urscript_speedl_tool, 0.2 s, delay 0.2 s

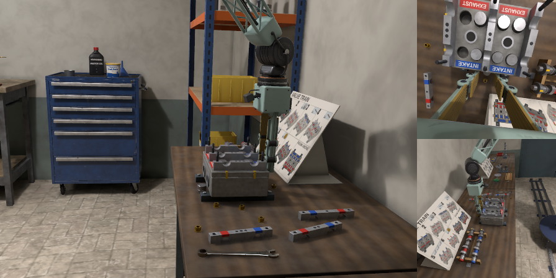R 192 339 1142, -1 100 -1, -13 1 99, 49. Base. Camera 427, 1 23 97, 100 -3 0

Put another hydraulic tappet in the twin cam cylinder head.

speedl(in_tool([-0.003, 0.000, 0.008, 0.00, 0.00, 0.00]), a=5)
rq_move(185)
set_base([0.000, 0.000, 0.00])
